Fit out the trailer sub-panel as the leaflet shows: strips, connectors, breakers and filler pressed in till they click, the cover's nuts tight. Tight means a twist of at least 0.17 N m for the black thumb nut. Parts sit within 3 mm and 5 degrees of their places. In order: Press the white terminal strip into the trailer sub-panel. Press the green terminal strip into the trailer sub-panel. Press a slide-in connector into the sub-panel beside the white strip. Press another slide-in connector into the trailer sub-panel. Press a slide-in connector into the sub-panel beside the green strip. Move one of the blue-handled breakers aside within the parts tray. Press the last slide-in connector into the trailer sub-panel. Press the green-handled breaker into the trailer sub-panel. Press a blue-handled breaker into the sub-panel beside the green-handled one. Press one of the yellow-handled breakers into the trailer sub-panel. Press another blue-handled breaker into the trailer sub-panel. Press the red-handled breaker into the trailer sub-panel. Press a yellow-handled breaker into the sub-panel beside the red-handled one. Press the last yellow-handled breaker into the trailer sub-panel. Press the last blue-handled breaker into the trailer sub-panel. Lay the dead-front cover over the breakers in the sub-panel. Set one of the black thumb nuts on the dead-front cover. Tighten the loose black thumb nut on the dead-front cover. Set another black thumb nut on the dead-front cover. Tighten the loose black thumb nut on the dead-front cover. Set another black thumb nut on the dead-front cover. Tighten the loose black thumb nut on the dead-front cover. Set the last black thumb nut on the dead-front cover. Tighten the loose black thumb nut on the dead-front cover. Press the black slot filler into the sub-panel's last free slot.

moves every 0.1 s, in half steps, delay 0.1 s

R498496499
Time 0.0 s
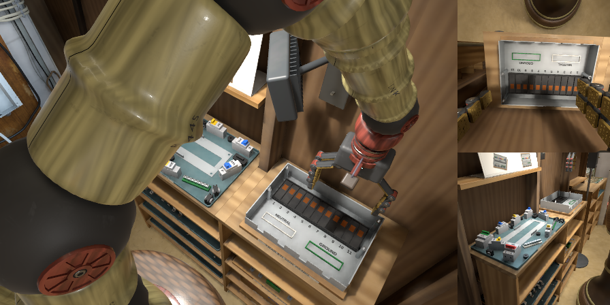C553 R564663342500600500416500555132e503518301

R496500498
R496512498e504518504
R496524498e504532504
R496536498e504542504
R498544499e508546506
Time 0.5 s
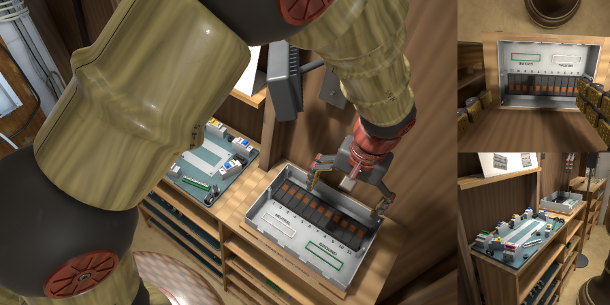C553 R564666342499600500416499555132e503521301

R499550497e510550507
R499542497e506548505
R498540499e504546504
R498538499e504544504
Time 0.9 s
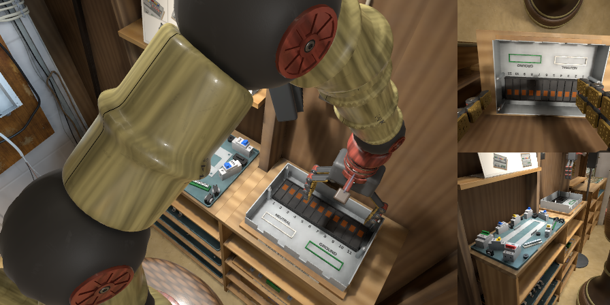C553 R564678342499600500416499555132e504533302

R496536498e504544504
R498534499e503542504
R498536499e503544504
R498538499e504546504
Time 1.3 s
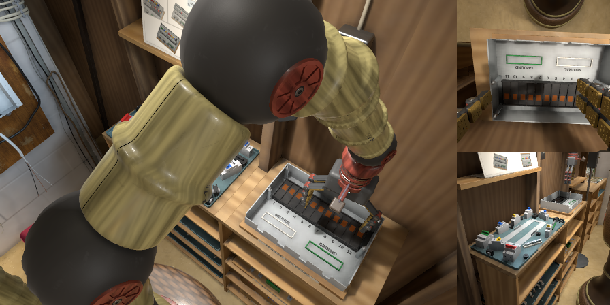C553 R564686342499600500416500555132e504540302

R498538499e504544504
R498536499e504542504
R498534499e503542504
R498532499e501542503
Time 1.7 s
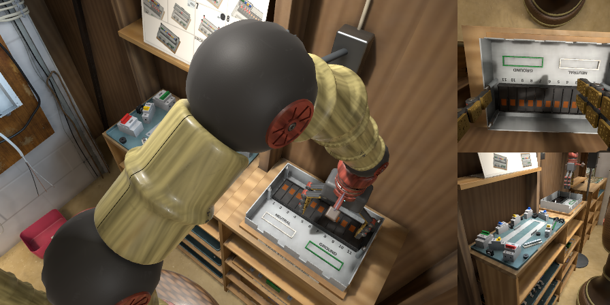C553 R564696342499600500416499555132e504551302

R498526499e497538501
R498514499e499526502
hold
hold
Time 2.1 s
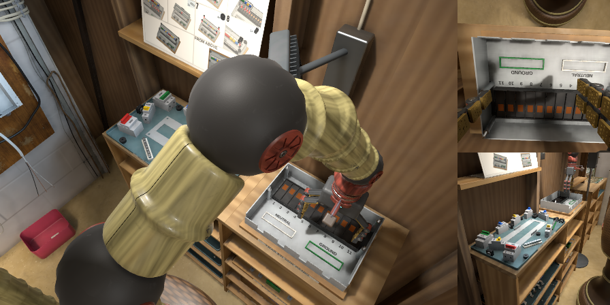C553 R564701342499600500416499555132e503556301

hold
hold
hold
hold
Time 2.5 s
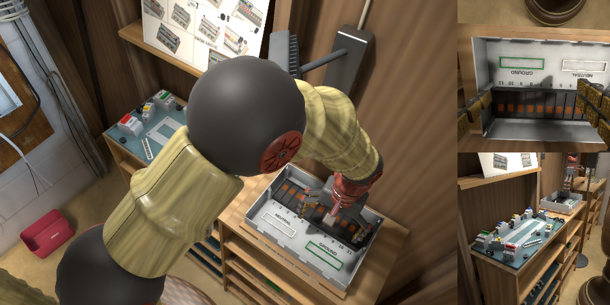C553 R564701342499600500416500555132e503556301

hold
R498496499e499506502
Re496510498
Re495514497
Re495514497
Re493516496
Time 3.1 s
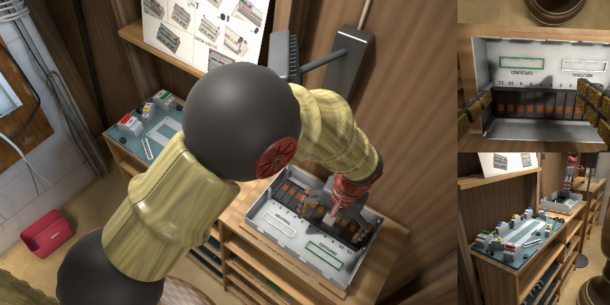C553 R564701342500600500416500555132e502557300

Re491518495
R497496496e489522495
Re488522494
R498496499e489524495
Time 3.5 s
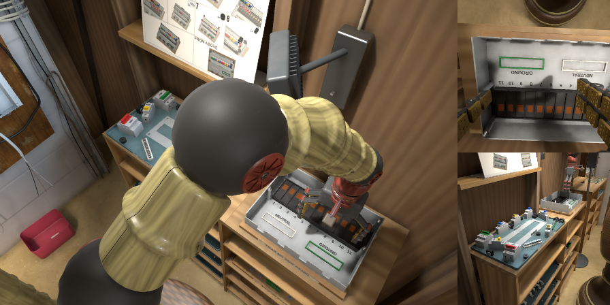C553 R564701342500600500416500555132e499561298

Re491524495
Re491524495
Re491524495
Re491524495
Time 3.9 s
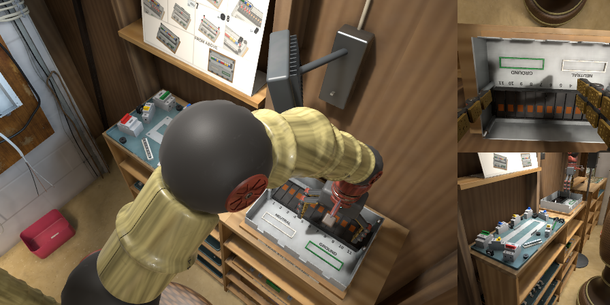C553 R564700342500600500416500555132e496565296

Re493524496
Re494524495
Re493524496
Re493524496
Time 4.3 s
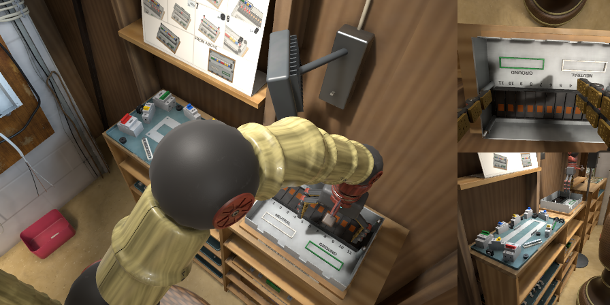C553 R564700342500600500416500555132e492571294

Re494524495
Re494524495
Re493524496
Re495524497
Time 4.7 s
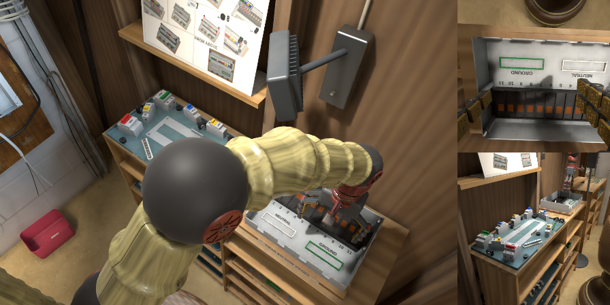C553 R564700342499600500416499555132e490574292

Re495524497
Re495524497
Re495524497
Re495524497
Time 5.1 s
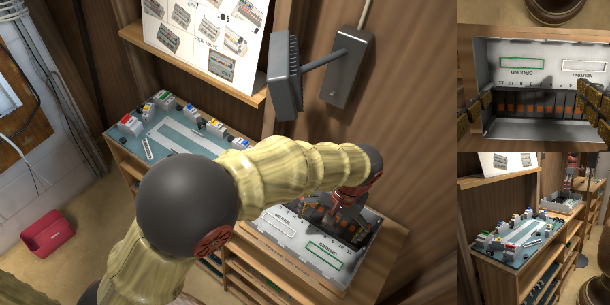C553 R564700342500600500416499555132e488579291

Re496524498
Re496522498
Re496522498
Re496522498
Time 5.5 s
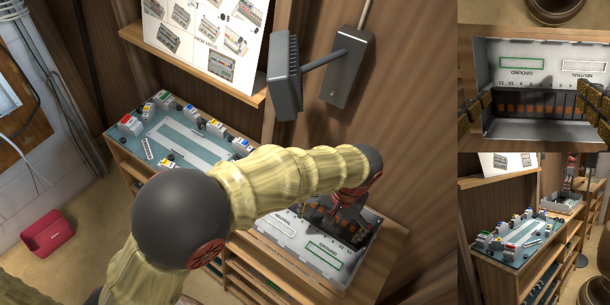C553 R564700342500600500416499555132e485585289

Re498522499
Re498522499
R499500497e498522499
Re498522499
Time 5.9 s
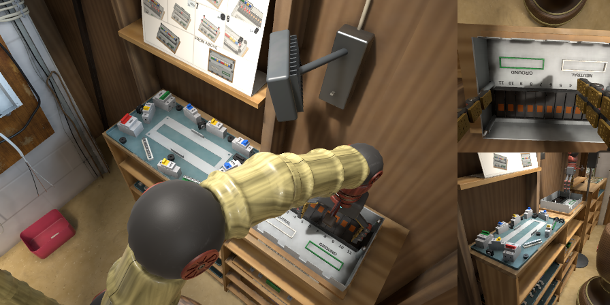C553 R564700342499600500416499555132e484588288

Re498522499
Re498522499
Re498522499
Re498522499
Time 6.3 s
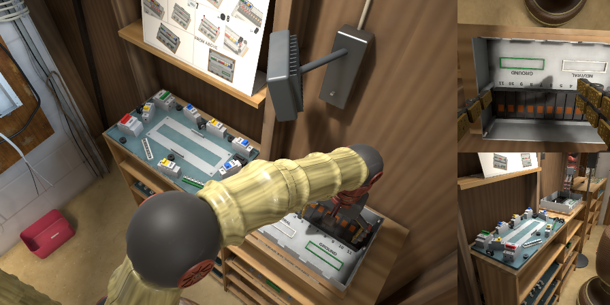C553 R564701342499600500416499555132e483594287

R498498499e500518500
hold
hold
hold
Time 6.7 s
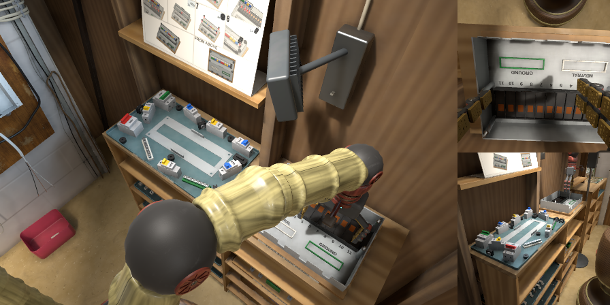C553 R564701342499600500416499555132e482596286

hold
hold
R484498496
R469498495
R453498496
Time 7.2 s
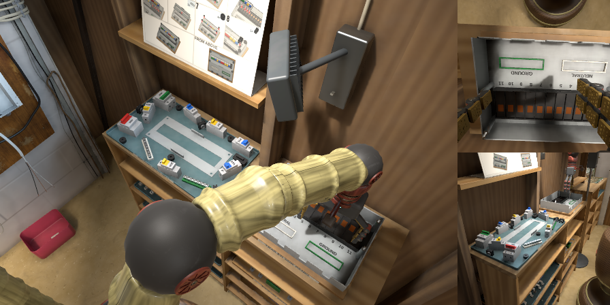C553 R562701342499600500416499555132e480595285

R441498497
R428500495
R421498492500500500500
R423498492
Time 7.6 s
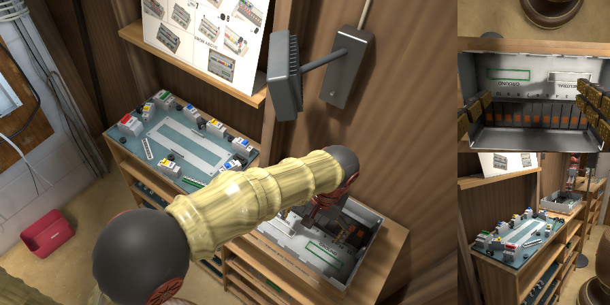C553 R548701341500600500416500555132e470593280

R431498494
R445500494
R455500495
R466498496
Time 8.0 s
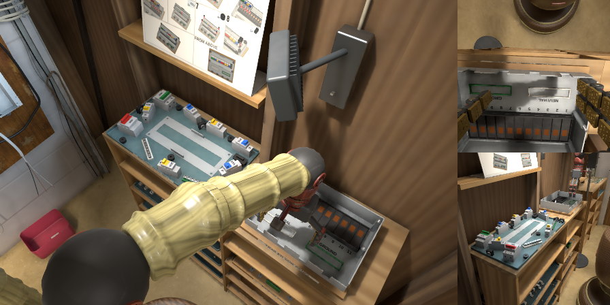C553 R536701340501600500416501555132e463593275

R475498496
hold
R496498498500500500500
hold
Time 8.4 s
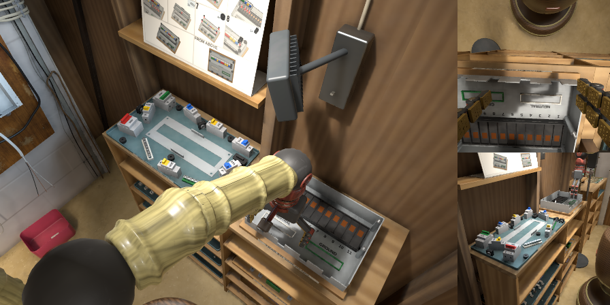C553 R530701340500600500416500555132e460593272

hold
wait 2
R500496496
R500494496
hold
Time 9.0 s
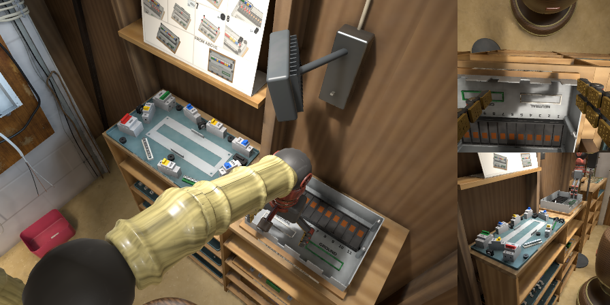C553 R530701340500600500416500555132e460592272

hold
hold
B500503500
B499513500
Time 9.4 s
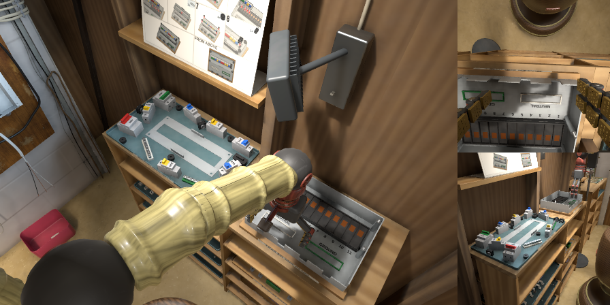C553 R530701340500600500416500555132e460592272

B498526500
B498538500
B498547500
B497554500
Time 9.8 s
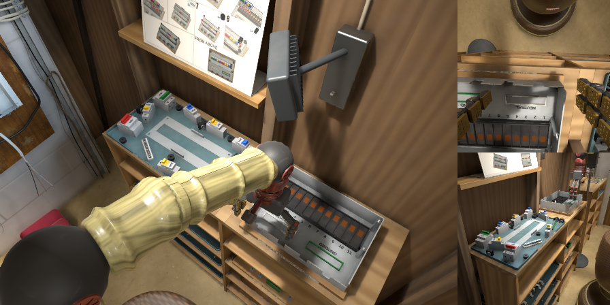C553 R516701347500600500416500555132e446592280

B497557500
B497556499
B497552499
B497544500
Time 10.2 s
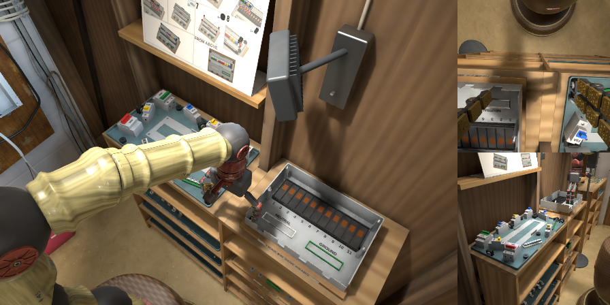C553 R496701359500600500416501555132e426592292

B498534500
B499521500
hold
hold
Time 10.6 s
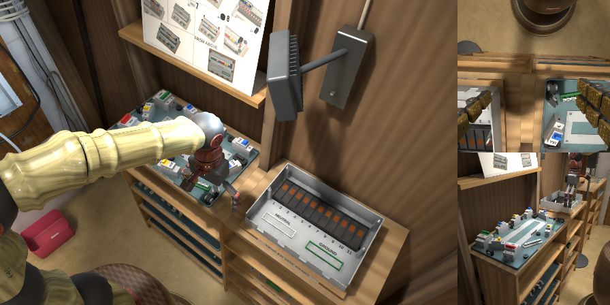C553 R487701364501600499416501555132e418592297

hold
hold
R486496511500496500460
R478498522500490500460
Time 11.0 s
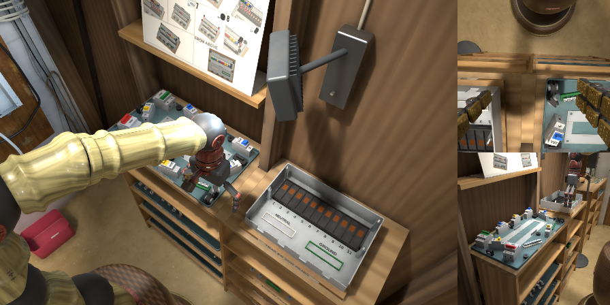C553 R487701365500600500416500554132e417592297

R465498534500484500460
R455498545500480500500
R442498556502474501500
R435500566502472501460
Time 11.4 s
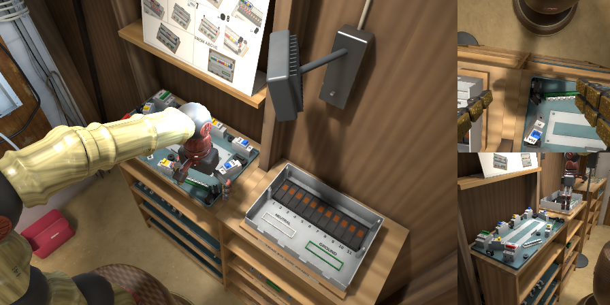C553 R477701375501600499409501541124e418593298

R431500570502470501460
R430498572503468504460
R427498573503468504460
R428498571501468503460
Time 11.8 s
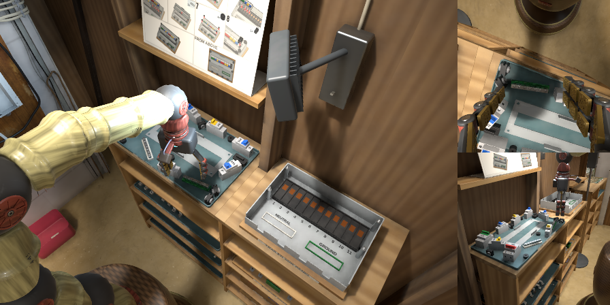C553 R462702391501600499402501518089e420593303

R430498572501468503460
R430498572503468504460
R430500572504468502460
R430500572504470502464
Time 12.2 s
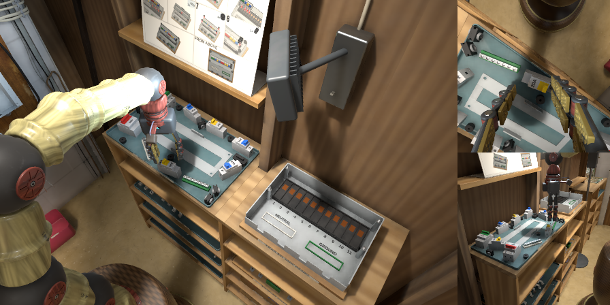C553 R447702407501600499400501494052e420594313

R431500570501470503500
R433500567501470503500
R440502561504472502500
R448504554504476502500
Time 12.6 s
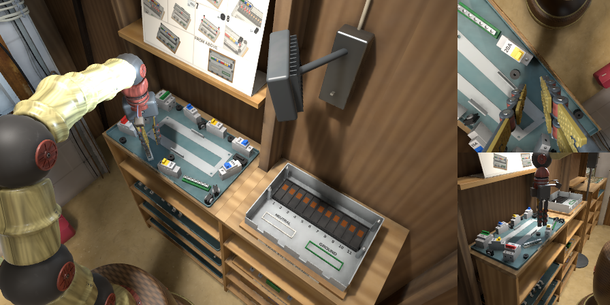C553 R434703421501600499403501475025e420596322

R459508542501480503500
R468512533501484503500
R481514520
R492514507502496501500
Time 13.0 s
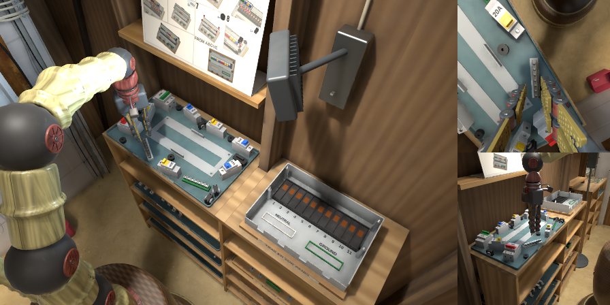C553 R425706430500600499407500462025e418598331

R497508501
hold
hold
hold
R502510496
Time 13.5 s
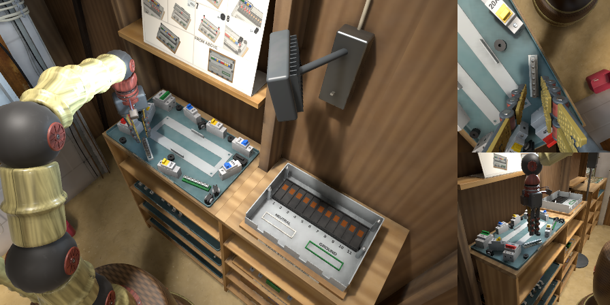C553 R424708431500600500408500461025e418599333

R503526495
R503538495
R500544496
R500542496502498501500
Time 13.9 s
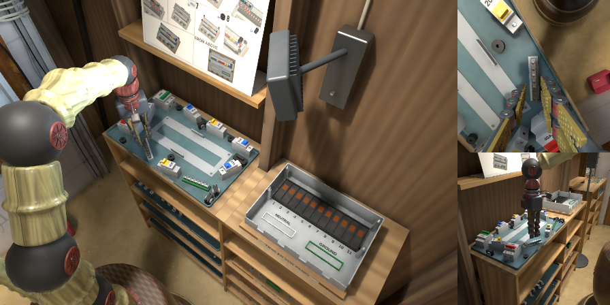C553 R425714430500600500408500461025e418601336

R502536496
R502526496
R499518497
R499506497
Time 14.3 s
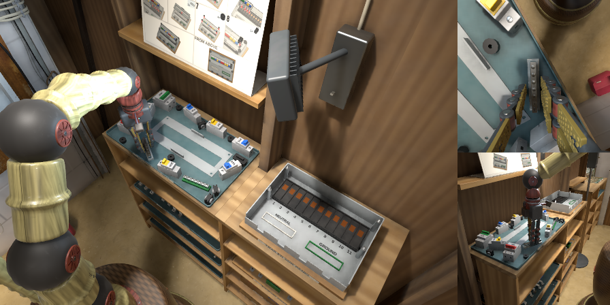C553 R425722430500600500408500460025e418602338

R501500498500500500500
hold
hold
R499496497500500500475
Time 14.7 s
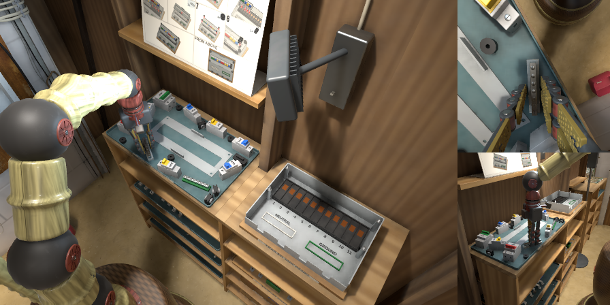C553 R425723430500600500408500460025e418602338

hold
hold
R502496496
hold
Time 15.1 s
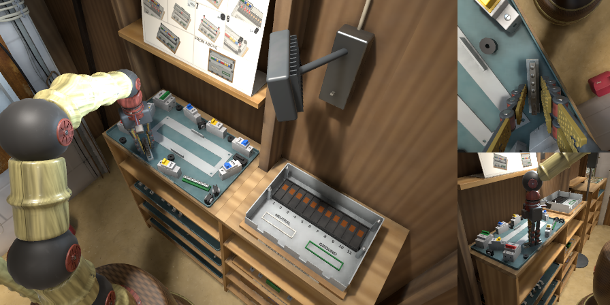C553 R425723430500600500408500460023e418602338

hold
hold
hold
hold
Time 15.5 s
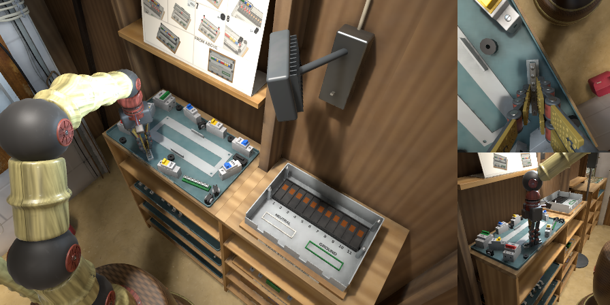C553 R425723430500600500408500460010e418602338

hold
R501494498
R502482496
R504464493
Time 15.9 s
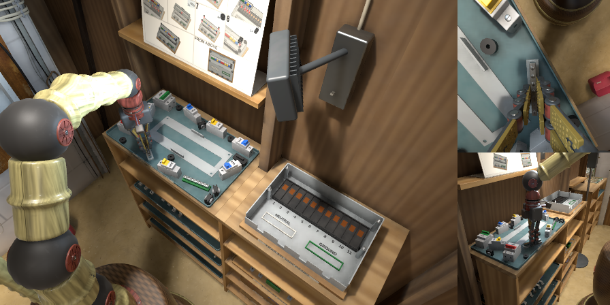C553 R425722430500600500408500460009e418602338

R513448482
R524438470
R538432456503500499500
R549432447504498497500
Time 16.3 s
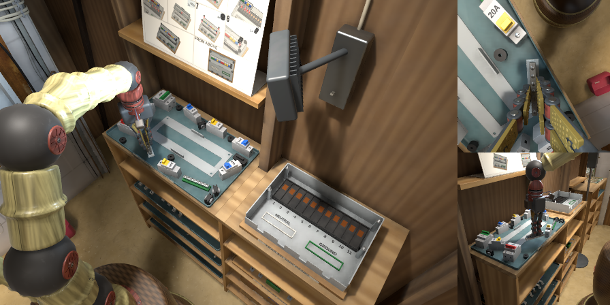C553 R430710424500600501408500460009e419598328

R561440437504496497500
R569450434502494496500
R575460435502492496500
R579470432502492496500
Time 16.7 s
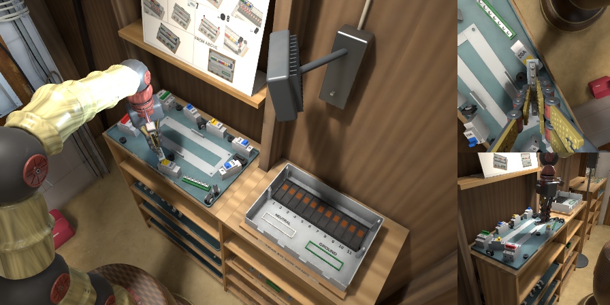C553 R444699411501600505410503456009e420594312

R580478431502492496500
R582482432502490496500
R583486432502490496500
R585488433502490496500
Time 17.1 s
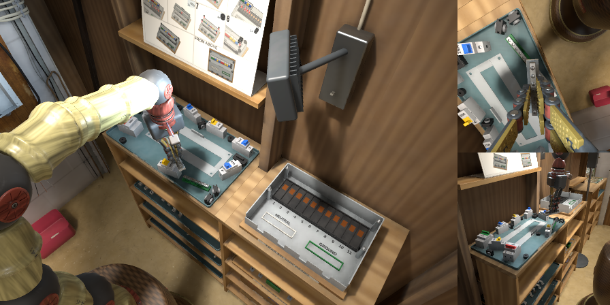C553 R461696396502600508413505450009e418592301

R586492432502490496500
R586494432500490496500
R587496434501488494500
R588498437501488494500
